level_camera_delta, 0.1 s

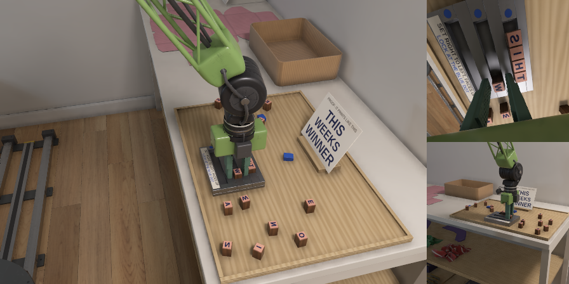R 50 622 607, 0 100 0, 97 0 23, 27. Camera 651, 0 65 76, 100 1 0

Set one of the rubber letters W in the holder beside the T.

R500500500500500500505
